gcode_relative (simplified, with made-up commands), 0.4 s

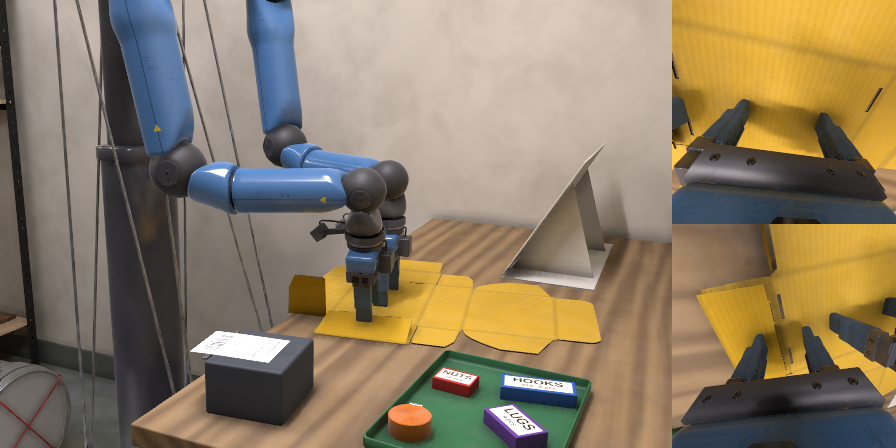R 434 -75 34, -3 24 -97, -14 96 24, 50. L 417 66 15, 1 0 -100, -14 99 0, 94. Base. Camera 851 -1165 454, -39 89 -23, 91 41 1

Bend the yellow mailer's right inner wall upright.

T1 G91 G1 X5.0 Y-32.2 Z38.9 A-4.1 B-0.8 C0.0 S50.3
T2 G91 G1 X0.0 Y0.2 Z0.5
